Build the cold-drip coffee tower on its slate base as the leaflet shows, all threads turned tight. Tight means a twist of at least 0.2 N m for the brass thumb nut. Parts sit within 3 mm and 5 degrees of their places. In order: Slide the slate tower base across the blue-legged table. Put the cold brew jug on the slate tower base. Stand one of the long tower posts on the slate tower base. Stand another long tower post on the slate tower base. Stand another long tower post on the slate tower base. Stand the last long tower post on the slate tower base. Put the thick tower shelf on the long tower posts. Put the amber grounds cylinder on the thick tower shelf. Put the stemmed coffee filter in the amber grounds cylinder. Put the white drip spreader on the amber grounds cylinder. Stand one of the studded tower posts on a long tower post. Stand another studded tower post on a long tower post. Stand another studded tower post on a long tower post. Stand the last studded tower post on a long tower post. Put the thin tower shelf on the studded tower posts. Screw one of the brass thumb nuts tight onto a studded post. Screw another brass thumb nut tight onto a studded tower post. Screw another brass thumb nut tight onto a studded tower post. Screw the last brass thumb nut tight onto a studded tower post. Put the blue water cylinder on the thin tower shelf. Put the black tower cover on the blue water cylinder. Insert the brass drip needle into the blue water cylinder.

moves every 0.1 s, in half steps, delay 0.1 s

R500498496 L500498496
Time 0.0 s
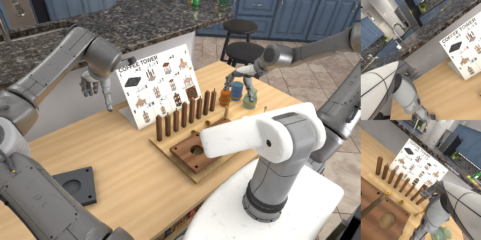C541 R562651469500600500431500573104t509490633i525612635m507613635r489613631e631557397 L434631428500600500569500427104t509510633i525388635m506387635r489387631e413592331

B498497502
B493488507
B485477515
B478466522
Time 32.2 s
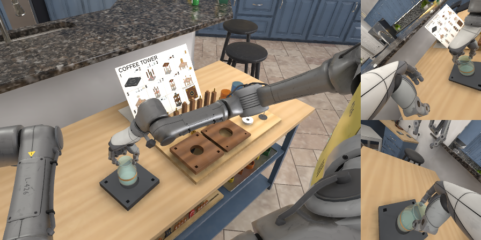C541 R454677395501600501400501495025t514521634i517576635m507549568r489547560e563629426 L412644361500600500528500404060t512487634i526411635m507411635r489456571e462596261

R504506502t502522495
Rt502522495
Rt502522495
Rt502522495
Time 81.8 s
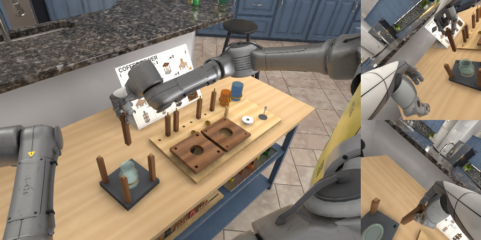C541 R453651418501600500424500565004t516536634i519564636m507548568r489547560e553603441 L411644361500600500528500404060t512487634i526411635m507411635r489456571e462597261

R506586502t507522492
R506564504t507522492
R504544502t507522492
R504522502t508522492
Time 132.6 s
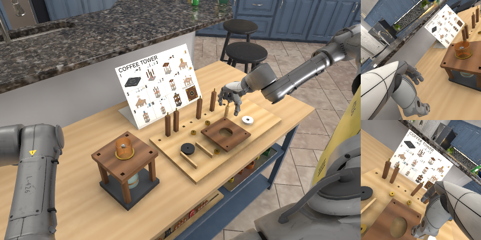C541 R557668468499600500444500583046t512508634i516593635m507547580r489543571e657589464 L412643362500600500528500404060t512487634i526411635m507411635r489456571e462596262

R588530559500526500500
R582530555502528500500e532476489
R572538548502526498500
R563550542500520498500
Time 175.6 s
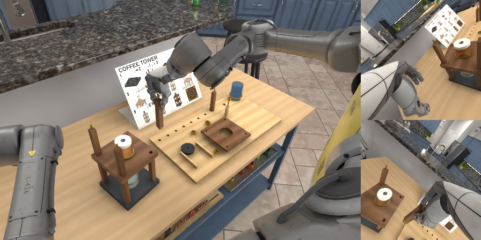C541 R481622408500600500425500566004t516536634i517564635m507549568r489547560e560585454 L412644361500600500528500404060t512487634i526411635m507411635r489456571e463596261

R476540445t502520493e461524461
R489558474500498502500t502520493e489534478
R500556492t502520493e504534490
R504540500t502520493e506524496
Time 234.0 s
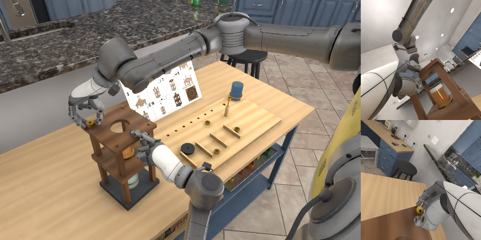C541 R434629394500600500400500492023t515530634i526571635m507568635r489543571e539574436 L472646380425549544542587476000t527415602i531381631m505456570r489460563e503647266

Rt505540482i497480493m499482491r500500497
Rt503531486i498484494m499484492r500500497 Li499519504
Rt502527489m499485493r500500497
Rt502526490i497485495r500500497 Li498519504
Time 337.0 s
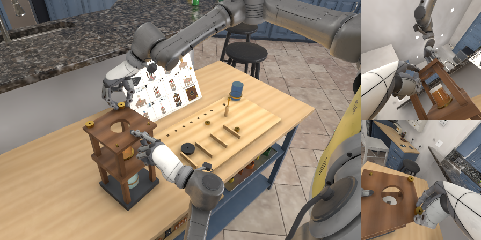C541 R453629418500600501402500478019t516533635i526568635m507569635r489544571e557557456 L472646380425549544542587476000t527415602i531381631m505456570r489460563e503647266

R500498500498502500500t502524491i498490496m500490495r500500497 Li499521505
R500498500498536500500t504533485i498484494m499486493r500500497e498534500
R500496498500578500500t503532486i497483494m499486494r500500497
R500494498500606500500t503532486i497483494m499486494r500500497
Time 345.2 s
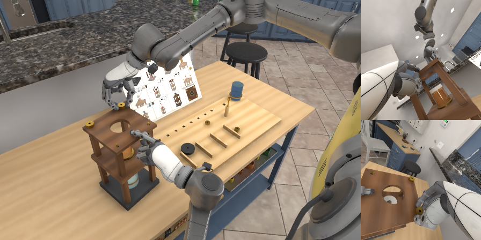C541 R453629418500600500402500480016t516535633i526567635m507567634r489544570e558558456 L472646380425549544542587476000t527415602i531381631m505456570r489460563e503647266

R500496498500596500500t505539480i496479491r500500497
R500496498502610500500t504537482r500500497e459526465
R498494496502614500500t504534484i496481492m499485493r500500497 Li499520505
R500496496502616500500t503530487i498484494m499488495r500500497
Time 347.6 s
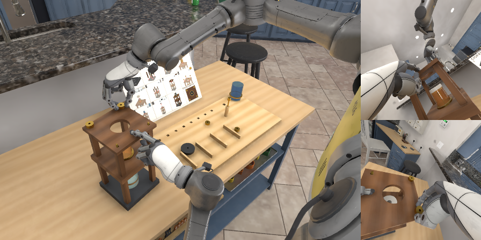C541 R453629418500600500402500479015t516536633i525568635m507566634r489544568e558558456 L472646380425549544543587476000t527415602i531381631m505456570r489460563e503647266

Rt504535484i497482493m499485493r500500497 Li499520506
R500498498500512500500t504534484r500500497
R500498498500552500500t503534484i497482493m500485493r500501497e494538496 Le500500500
R500496498500590500500t503532485i498483494m500486494r500501497
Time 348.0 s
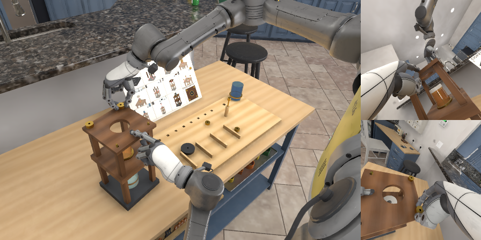C541 R453629418501600500400501494013t516537633i525567634m506565633r489544564e558561456 L472646380425549544542587476000t527415602i531381631m505456570r489460563e503647266

R500494498500610500500t503530487m500487495r500501497
R498494496502614500500t502528488i497485495m500488495 Li498519505
R500494496502616500500t502525490i497487496m500489495r500501498e430516434
R502496496504616500500t501517494i498491497m500493497r500501499
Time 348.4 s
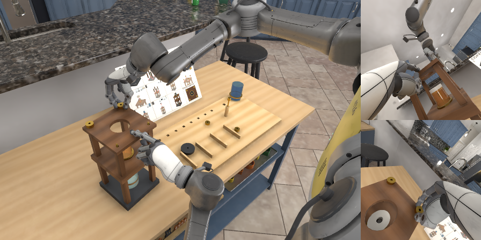C541 R453629418500600498420501560013t516537633i526567635m507565634r489545561e548568448 L472646380425549544542587476000t527415602i531381631m505456570r489460563e503647266

R502496496504616498500t500505498i500497499m500498499r500500501e425512410
R502498496502606498500t500501500i501500500m499500500
R500498496502566498500t500500499i500501500m500501500 Li499519504
R500498498504512498500
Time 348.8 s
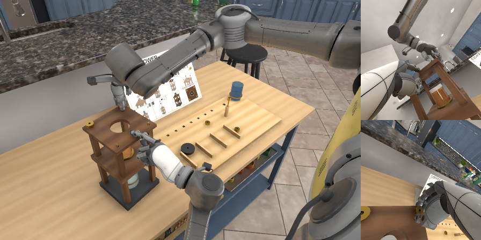C541 R453629417499600499484501599017t516535634i527568635m506567634r489545562e536571433 L472646380425549544542587476000t527415602i531381631m505456570r489460563e503647266

R504498502502452498500t500500499i500501500m500500499 Li498519504
R506498502500410500500t500497500i500503499m500502499e552482572 Li498520505
R506498504500390500500t499493501i500506500m500506500r500499503
R502496504500384500500i499505500m501507501r500499506e572482578 Li498520505
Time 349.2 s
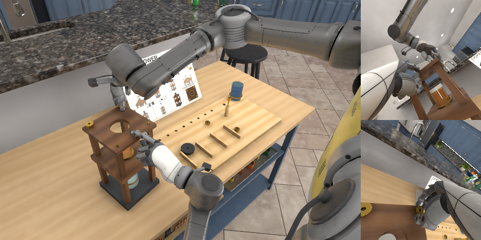C541 R453629417501600500447500585021t516533633i527571634m506570634r489545562e545568444 L472646380425549544542587476000t527415602i531381631m505456570r489460563e503647266

R500496502498384500500i499502501r500499506
R500496502496384502500t500501501i499499501m500500501r500499506e558482556
R500496504496386502500t501504501i500495501m500495501
R500496504496396502500t501505500i500495500m500496500e521448517 Le502500502
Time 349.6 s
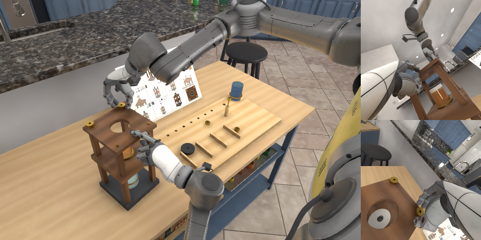C541 R453629417501600501401501517029t515529634i526574636m507574635r489544570e556563455 L472646380425549544543587476000t527415602i531381631m505456570r489460563e503647266

R500498502498436502500t501505500i500493500m500495500r500500501e504454502
R500500500498476504500t500502499i500498499m500499499 Li498520505
Rt501512497i499494498m500495498r500500499
R502498500498508500500t502525491i498489496m499489495r500500497
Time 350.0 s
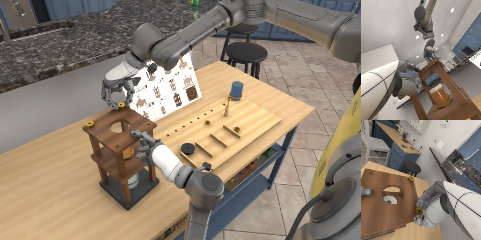C541 R453629418500600500402500478018t516533634i526567635m507569634r489543571e557558456 L472646380425549544543587476000t527415602i531381631m505456570r489460563e503647266

R500498500498544498500t504536484i497483494m499484493e496534498 Le502500502
R498496500500584500500t505539480i497479491m499484492r500500497
R500494498502608502500t504537482i497479492m500484493r500500497
R500494496502616502500t504535483i497480492m500485493r500500497 Li498521506
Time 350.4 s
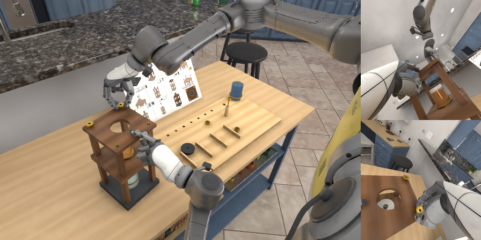C541 R453629418501600499402501518013t516537633i526566635m506566633r489543568e555565454 L472646380425549544543587476000t527415602i531381631m505456570r489460563e503647266

R500496496502616500500t503531486i496483493m500486494r500500497e436518438
R502496496502616500500t502524491i497488496m499490496
R502498496502616498500t501509497i498496499m499496499r500500501e423512411
R502498496502610498500t500500499i500501500m500500499 Li498520505
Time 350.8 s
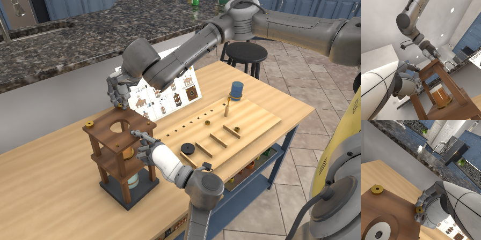C541 R453629418499600498448501585013t516536633i527566635m507566634r489543564e542569440 L472646380425549544542587476000t527415602i531381631m505456570r489460563e503647266

R500498496504574498500t500500499m500501500
R500500498504526498500t500500499 L500506500
R502498500502464498500t500500501i500500499m501500500 Li498520505
R506498502500414500500t500498501i500502500m501502500e548484568
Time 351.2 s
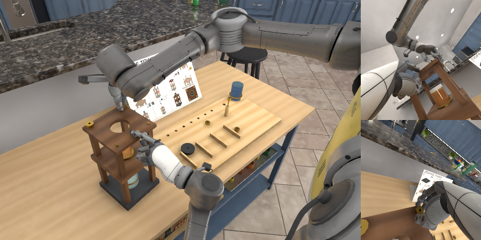C541 R452629417500600500484500599017t516534633i527568635m507568634r489543566e537570435 L472646380425549545542587476000t527415602i531381631m505456570r489460563e503647266

R506498504500390500500t499494500i500506500m500506500r500500502
R504496504500384500500t499494500i499506500m500507500r500500503e571482580 Li498520504
R502496502498384500500i499503501m500505501r500500504
R500496502498386500500t500501501i498500501m500500501r500500504e564482558
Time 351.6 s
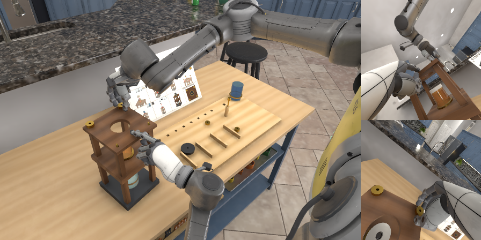C541 R453629418501600501419500559029t515529634i527574635m507575634r489543568e551566450 L472646380425549544542587476000t527415602i531382631m505456570r489460563e503647266

R500498502498388502500t501504501i499496501m500495501
R500498502496390502500t501505500i499494500m500491500r500500501e523448521 Le498502502
R500498502496426502500t501505500i500493500m500495500e508444504
R500498502496470504500t500501500i500498500 Li499519505
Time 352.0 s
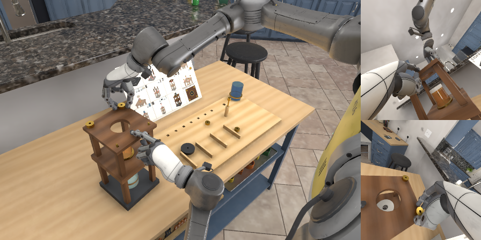C541 R453629418501600501401501484021t515532634i525569636m507569635r489543571e557557455 L472646380425549544543587476000t527415602i531382631m505456570r489460563e503647266

R500500500498494502500t501509498i500496499m499498499r500500499
R500498500500502500500t502521493i499491496m499492496r500500497
R500498498500536498500t503529488i498486494m499488494r500500497e496536500
R500496498500578500500t502525490i498487495m500490496r500500497
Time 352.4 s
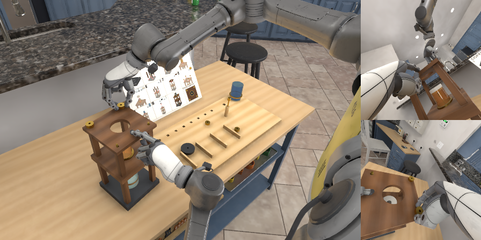C541 R453629418500600500402500481015t516535634i526567635m506566634r489543569e557559456 L472646380425549544543587476000t527415602i531381631m505456570r489460563e503647266

R500494498500604502500t502527490i497486495m500489496r500500497
R500494496500614502500t503528489i497484495m500488496r500500497 L500508498
R500496496502616500500t502526489i497485495m499489495r500500497e436516440
R502496496502616500500t502522492i497488496m499491496r500500497
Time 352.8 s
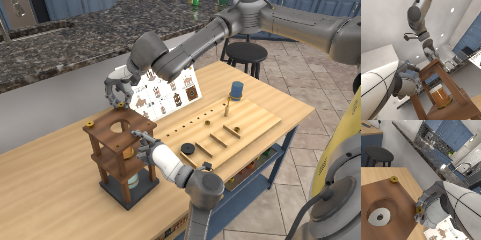C541 R453629418500600498415501553014t516536634i526566635m507566634r489543566e550566449 L472646380425549544543587476000t527415602i531382631m505456570r489460563e503647266

R502496494504616500500t501510497i499495498m500496498r500500499e427512416
R502498494504614498500t500499500i500501500m501500500r500500502
R502498496504582498500m501501500 Li498519505
R500500498502538498500i500501500
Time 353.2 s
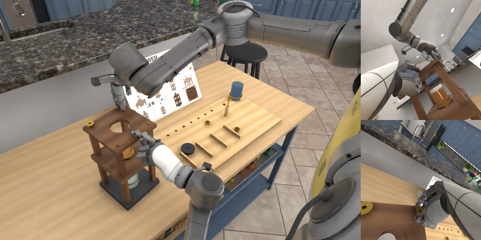C541 R453629417499600499480501598017t516534634i527568635m507567635r489543565e537569434 L472646380425549544543587476000t527415602i531382631m505456570r489460563e503647266

R502500500502478498500t500500499m500500499
R504498500502422500500t500499500i500501500m500501500e542482559
R506498504500394500500t499494500i499505499m500505500r500500501
R504496504498386500500i499506500m500507501r500500503e567480580
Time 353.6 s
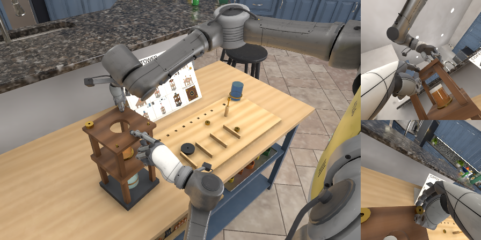C541 R453629417500600501454500589020t516533634i527569635m507570635r489543566e543567442 L472646380425549544543587476000t527415602i531381631m505456570r489460563e503647266

R502496502498384500500i499504500r500500504
R500496502498384502500t500501500m500501500r500500504
R500496504498386502500t501505500i500496500m500496500e551476546 Li498518504
R500496504496390500500t501504500
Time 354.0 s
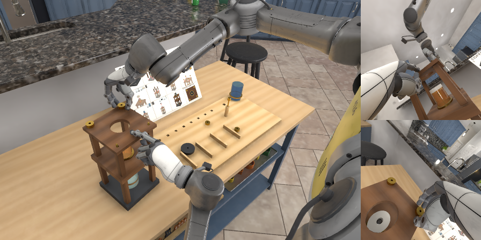C541 R453629417501600501403501525029t515529634i525574635m507575635r489543571e556563454 L472646380425549544543587476000t527415602i531382631m505456570r489460563e503647266

R498496502496418502500t501503500i500495500m500496500e512464508
R498498502496462504500t500503500i500495500m500495500
R500500500t500498500i500496500
R502500498t500503499i500499499m500499499
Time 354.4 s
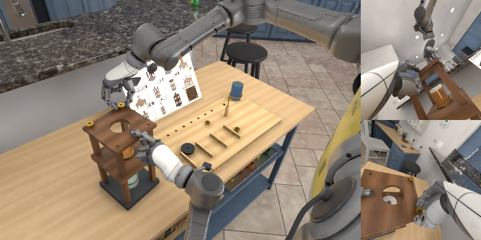C541 R452629418500600500402500478020t516532634i526568635m507568635r489543571e557558456 L472646380425549544543587476000t527415602i531381631m505456570r489460563e503647266

Rt502521493i498491497m499492496r500500498 Li498518505
R502500498500500500500t504537484i497484493m499485492r500500497
Rt504536484i497482493m499485493r500500497
Rt504535484i497480492m500485493r500500497
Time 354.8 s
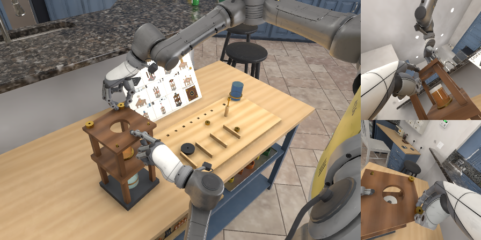C541 R453629418500600500402500478014t516536633i525567635m506565633r489543569e558558456 L472646380425549544543587476000t527415602i531381631m505456570r489460563e503647266

Rt503534485m500486494r500500497
R502498498500528500500t503532485i498482493m500487494r500500497e498526500
R500498500500570500500t502529487i498484494m499488495r500500497
R500496500500602500500t502526490i498486495m500490496r500501497 L500510498
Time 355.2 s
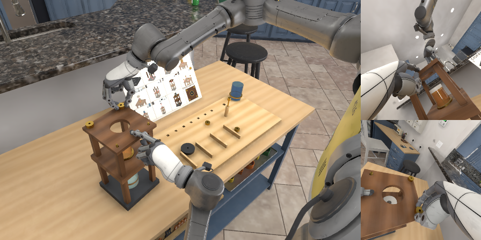C541 R453629418501600500400501492013t516536633i526566635m507565633r489544565e558562456 L472646380425549544543587476000t527415602i531381631m505456570r489460563e503647266

R500494498502614500500t501525490r500501497 Li499518505
R500494496502616500500t501523491i497487496m500490496 Li499519505
R500496496502616500500t501521492i497488496m499491496r500501498e428514430
R502496496504616500500t500511497i498494498m500495498r500501500
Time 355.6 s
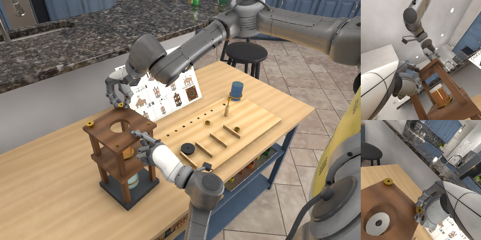C541 R453629418500600498425501566014t516536633i526566635m507566634r489545562e547567446 L472647380425549544542587476000t527415602i531380631m505456570r489460563e503647266

R502498496504616498500t500501500i501500500m501500500r500500501
R502498496504590498500t500500499m501501500 Li498520505
R502500496502546498500t500500499i500501500 Li498520505
R502500500502488500500m500500499e502490504
